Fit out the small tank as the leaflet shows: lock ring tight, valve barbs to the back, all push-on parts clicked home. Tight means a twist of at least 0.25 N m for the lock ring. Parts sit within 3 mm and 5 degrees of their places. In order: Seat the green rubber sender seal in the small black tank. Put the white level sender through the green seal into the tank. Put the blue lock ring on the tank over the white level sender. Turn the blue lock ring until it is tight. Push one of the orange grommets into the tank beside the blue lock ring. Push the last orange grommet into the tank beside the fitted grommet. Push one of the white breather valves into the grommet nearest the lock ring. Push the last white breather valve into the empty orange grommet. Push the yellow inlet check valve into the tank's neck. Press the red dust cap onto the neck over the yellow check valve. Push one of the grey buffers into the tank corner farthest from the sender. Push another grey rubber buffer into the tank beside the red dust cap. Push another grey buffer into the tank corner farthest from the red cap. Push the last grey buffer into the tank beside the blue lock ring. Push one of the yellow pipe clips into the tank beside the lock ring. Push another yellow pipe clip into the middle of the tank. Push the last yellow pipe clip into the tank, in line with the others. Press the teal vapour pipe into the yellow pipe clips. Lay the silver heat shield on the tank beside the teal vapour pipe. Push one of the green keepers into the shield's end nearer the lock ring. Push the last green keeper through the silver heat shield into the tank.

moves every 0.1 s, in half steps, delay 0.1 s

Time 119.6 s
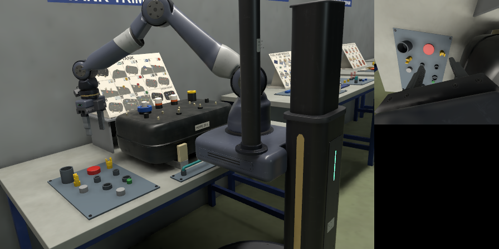C515 R407574520500600501541499591064e478474505

R482596482498490502500
R488592488500492502500
R496576494500494502500
R500556498
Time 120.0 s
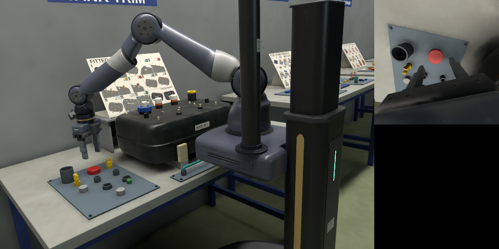C515 R401597514500600501534500594064e468488504

R502532500
R502510500
R502500500
hold
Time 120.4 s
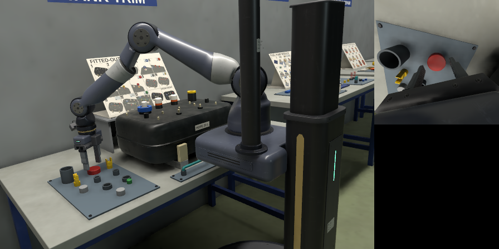C515 R401606514499600500533500595064e466493504

hold
R504510500
R504520498
R504526498
R502520500
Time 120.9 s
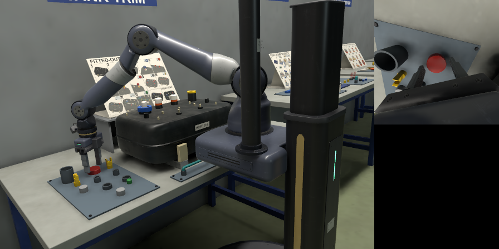C515 R401609514499600500533500594064e465494504

R502512500
hold
hold
R502498500500498500460
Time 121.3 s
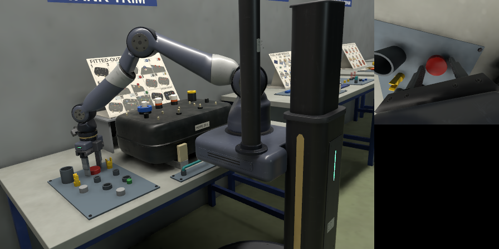C515 R401612514499600500533500594064e464496504

R502498500500498500460
R502498500500500500460
R500498500500500500460
R500498500500500500490
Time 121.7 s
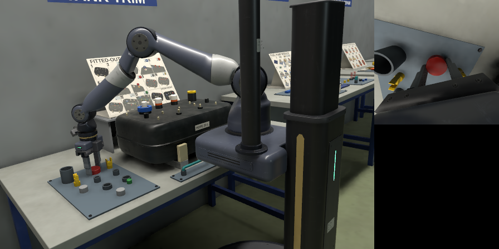C515 R401612514499600500532500595049e464496504

R502498500500500500490
R504498500500500500490
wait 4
R500480500
R502458500
R504432502500504500500
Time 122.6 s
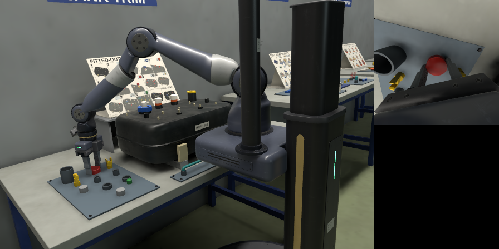C515 R401610514500600500532500595049e465495504

R508412504500508500500
R512398510500508500500
R518398516500508500500
R528398526500510500500
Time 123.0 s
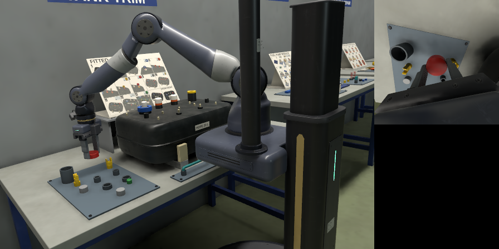C515 R402593515499600500536500593049e471484504

R536404531500510500500
R545410537500508500500
R551414543500510498500
R557424549500510498500
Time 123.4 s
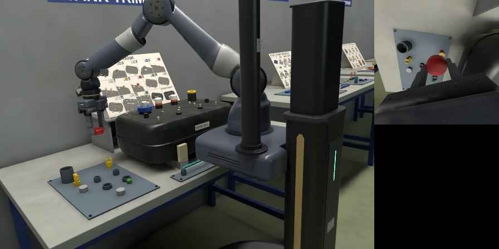C515 R410572521498600501542500591049e482470506

R563430555500508498500
R569438559500508500500
R571446561500510500500
R573450565502510500500
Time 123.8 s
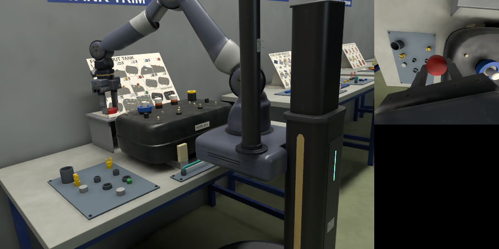C515 R423557533499600500548500587049e495459509

R573458565502510498500
R577462569500510498500
R579466569500508500500
R579472569500508500500
